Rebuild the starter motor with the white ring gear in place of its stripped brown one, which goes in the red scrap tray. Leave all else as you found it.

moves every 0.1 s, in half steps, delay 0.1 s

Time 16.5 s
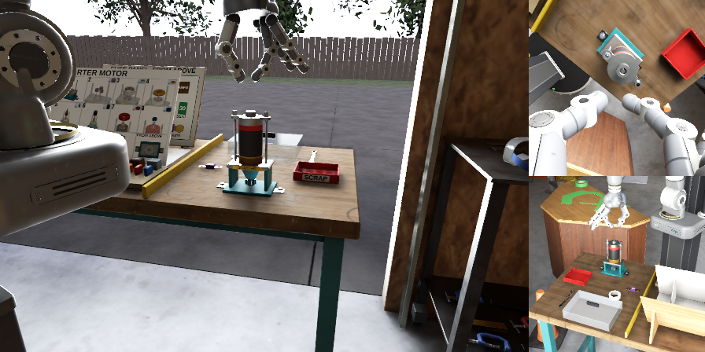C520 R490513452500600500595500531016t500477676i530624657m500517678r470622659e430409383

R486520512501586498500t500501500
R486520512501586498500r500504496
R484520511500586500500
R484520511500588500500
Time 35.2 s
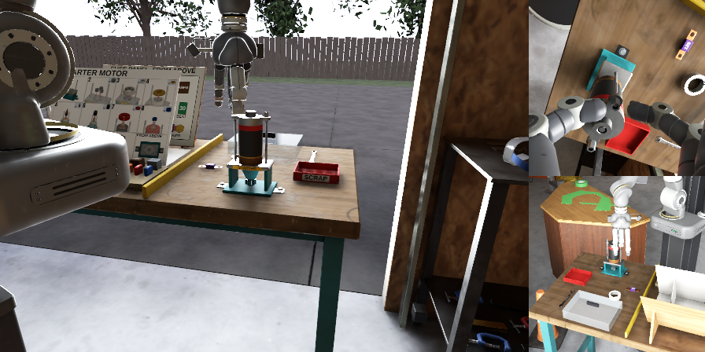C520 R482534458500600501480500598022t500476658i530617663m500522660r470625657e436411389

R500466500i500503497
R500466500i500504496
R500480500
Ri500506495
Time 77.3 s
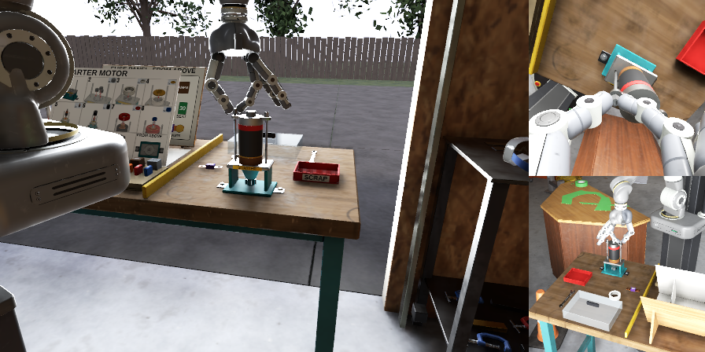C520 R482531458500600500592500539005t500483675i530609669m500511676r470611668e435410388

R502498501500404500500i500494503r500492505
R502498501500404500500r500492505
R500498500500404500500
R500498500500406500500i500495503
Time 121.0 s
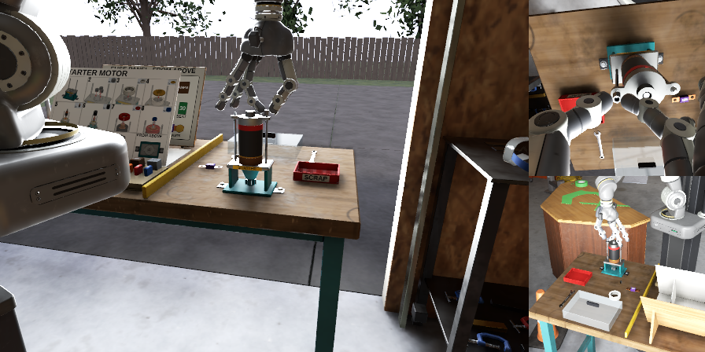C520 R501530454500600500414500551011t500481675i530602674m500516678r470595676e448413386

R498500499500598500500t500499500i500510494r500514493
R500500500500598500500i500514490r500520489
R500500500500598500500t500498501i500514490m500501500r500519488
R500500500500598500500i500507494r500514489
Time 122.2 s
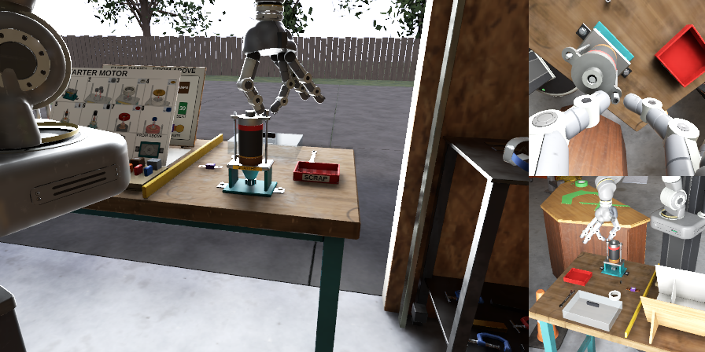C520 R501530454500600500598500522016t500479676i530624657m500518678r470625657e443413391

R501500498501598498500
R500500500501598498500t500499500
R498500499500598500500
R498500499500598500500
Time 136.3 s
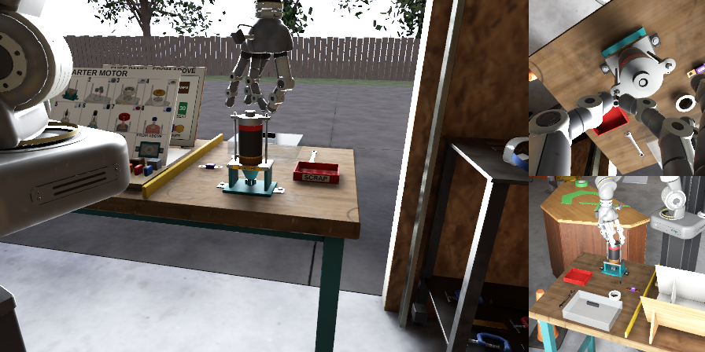C520 R501528454500600500428500569005t500484675i530595676m500512677r470595676e449413384

R500498500
hold
hold
R500484500
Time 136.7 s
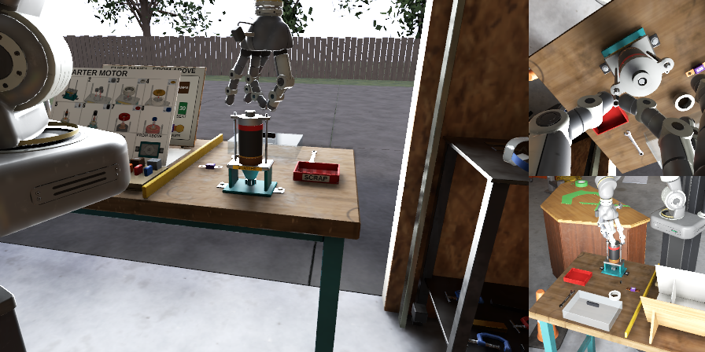C520 R501528454500600500428500570005t500484675i530595676m500512677r470595676e449413384

R501472498500506500500
R510476490500530500500
R522492482500558500500
R532522475500580500500
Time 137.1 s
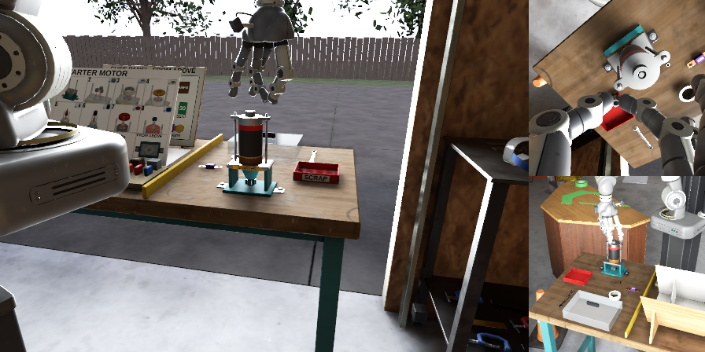C520 R504524452500600500453500588005t500484675i530595676m500512677r470595676e446412383

R538550471500594500500
R539562469500598500500
R540562468500600500500
R539560467500600500500
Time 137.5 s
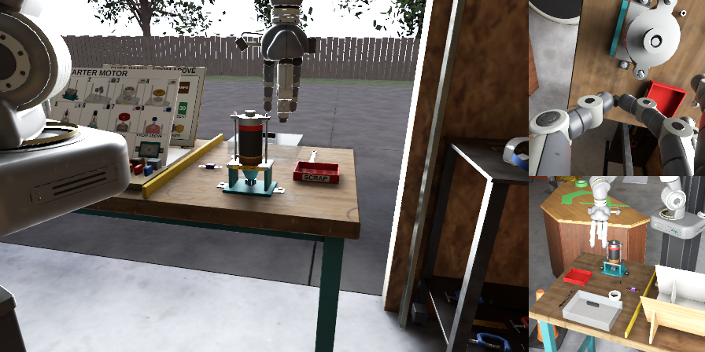C520 R513537445499600500527500596005t500484675i530595676m500512677r470595676e453415386

R537562468500600500500
R537562468500600497500
R537564468500598497500
R532574472501586498500e542526517
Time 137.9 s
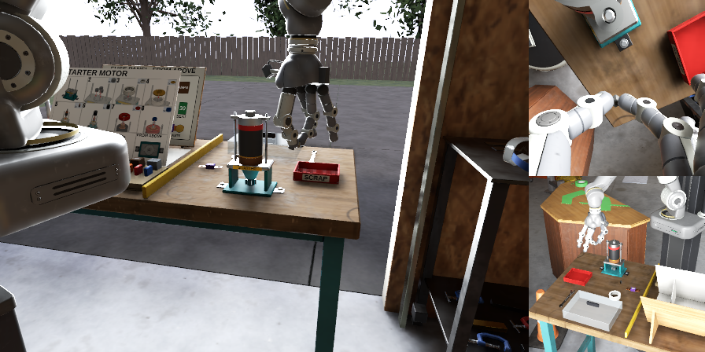C520 R520549438500600499581501558005t500484675i530595676m500512677r470595676e460419390

R527586478501568498500
R517592485501542498500
R506586495501518498500
R500566500
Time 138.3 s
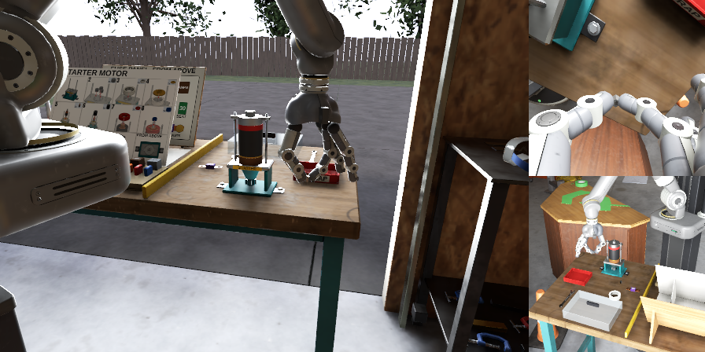C520 R524571435499600500597501526005t500484675i530595676m500512677r470595676e471427395

R499544502
R498528499
R498518499
R500508500
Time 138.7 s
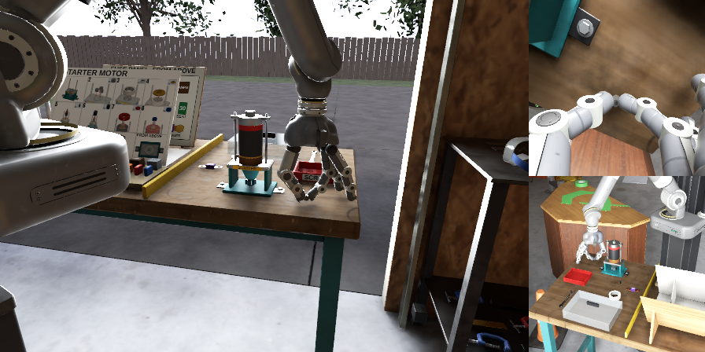C520 R524576435500600500596500526005t500484675i530595676m500512677r470595676e474430398

hold
R500500500
hold
Rt500506498m500491496
Rt500502499m500497499
Rt500499500m500501500
Rt500498500m500502500
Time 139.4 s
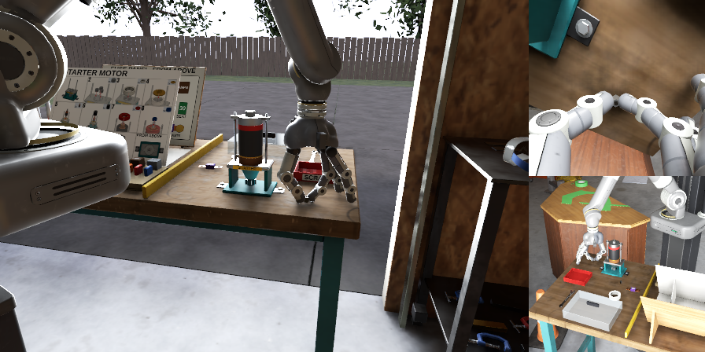C520 R524577435500600500596500526007t500483675i530595676m500513677r470595676e475430398

Rt500496500m500503500
hold
Ri500502499m500503500r500502499
Ri500515492m500503500r500515492
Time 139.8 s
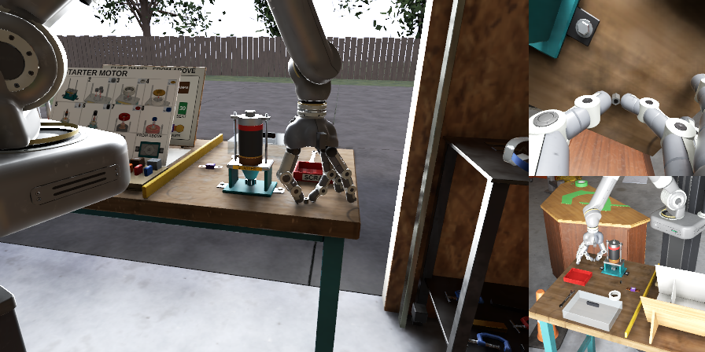C520 R524577435500600500596500526013t500479675i530595676m500516677r470595676e475430398

R500498500t500496500i500522487m500506500r500519489
R500484500t500488500i500522486m500513500r500522486
R500466500t500480500i500514490m500520500r500516489
R500438500t500478500i500508493m500523500r500510492
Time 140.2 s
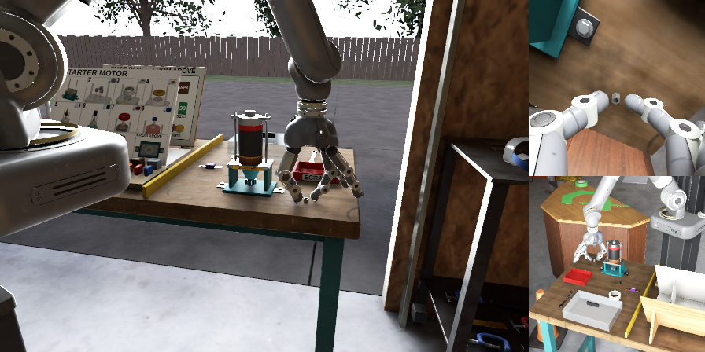C520 R524574435500600500596500527029t500473676i530618663m500525677r470617664e473428397

R500416500i500505496r500504496
R499394502i500503497m500509500r500504496
R495378504499498502500i500505496
R476380514499486502500
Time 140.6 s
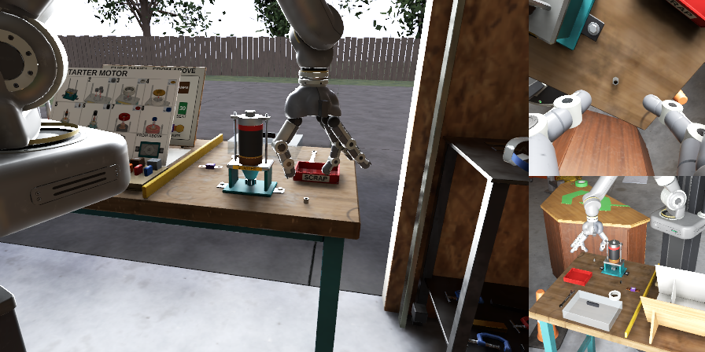C520 R524550435501600500596499527066t500455676i530622660m500544678r470621661e460419391

R454392530499470502500i500503497
R428414548499452502500
R408432560499440502500
R400444564499436502500
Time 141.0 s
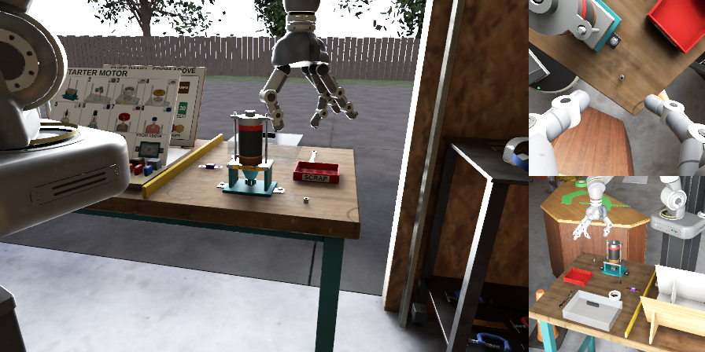C520 R512532443501600501585499552067t500454675i530625657m500545678r470621660e445412386

R404456562499438502500
R424498550499450502500
R449538534499466502500
R477554517499482502500r500505496
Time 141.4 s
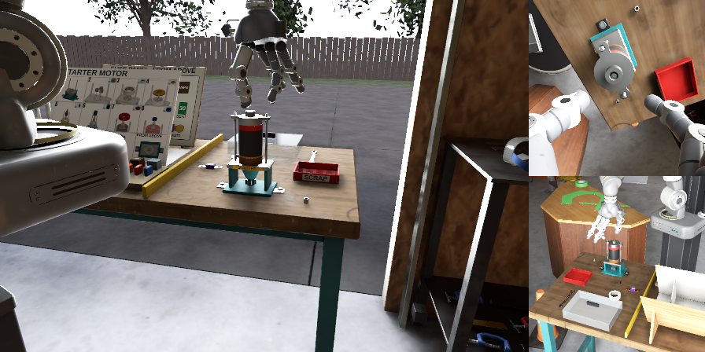C520 R493529455501600500555500583067t500454675i530625657m500545678r470621660e440411387

R492544507500494503500
R497524500r500503497
hold
hold
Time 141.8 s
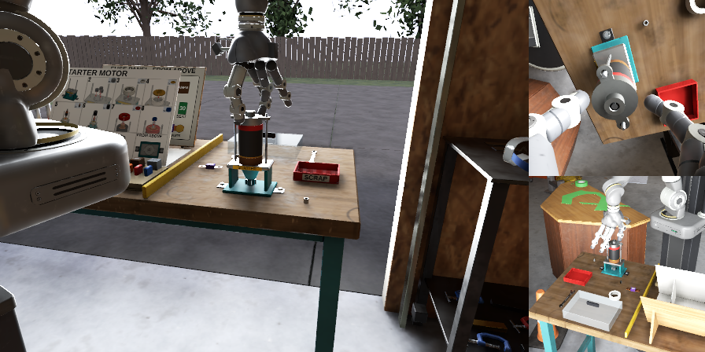C520 R492535456500600500553500585067t500454675i530625657m500545678r470625657e443412389

Rt500504500m500496500
Rt500512500m500488500
hold
Rt500501500m500499500
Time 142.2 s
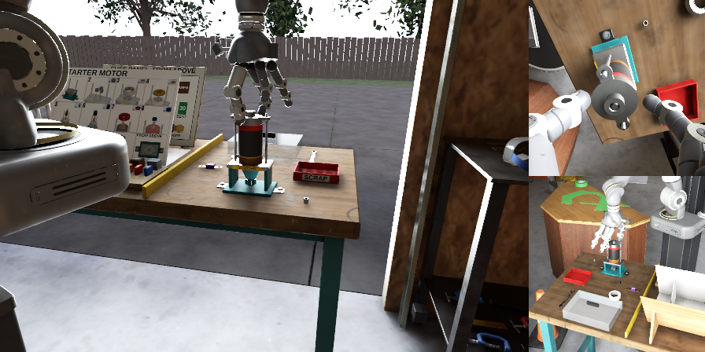C520 R492535456500600500553500585055t500459676i530625657m500538678r470625657e443412389

Rt500501499i500497503m500498499r500497503
Rt500505499i500493506m500492498r500493506
R500500500t500508498i500493506m500489497r500493506
Ri500492506m500490498r500492506
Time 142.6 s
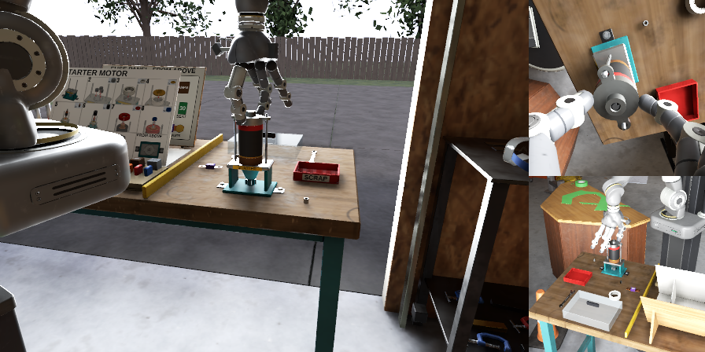C520 R492535456500600500553500585052t500460676i530621661m500536677r470620661e443412389

R500498500t500511498i500492506m500487497r500492506
R500484500i500492506r500492506
R500466500i500492505r500492505
R503444500500502500500i500492505r500492505
